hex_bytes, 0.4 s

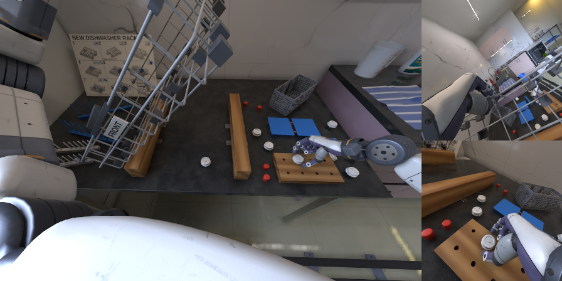R 340 474 290, -34 94 -6, -23 -2 97, 29, tips 15 16 124, 15 77 125, 6 43 74, -10 40 66, -22 40 59. L -47 36 434, 61 79 -1, -79 61 3, 0, tips 15 -43 123, 23 -49 125, 6 -45 122, -10 -43 56, -22 -42 51. Base. Camera 513, 0 79 62, 100 0 0

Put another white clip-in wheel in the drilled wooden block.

84480474F800800800B1480080080080080080080080080080080080080B7F2810800800800800800800FFF800800800800800800800800800800800800800800800800800800
